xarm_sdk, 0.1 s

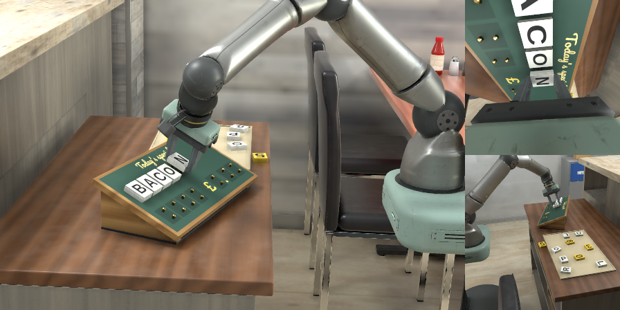R 604 196 105, 22 -46 -86, 85 -34 40, 43. Camera 459 1719 590, 2 -95 -30, -100 -4 3
arm.set_servo_cartesian([604.5, 196.0, 105.2, 154.9, 18.3, 59.6])
arm.set_gripper_position(336)

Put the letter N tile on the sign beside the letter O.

arm.set_servo_cartesian([607.2, 194.5, 97.2, 154.9, 18.3, 59.6])
arm.set_gripper_position(267)
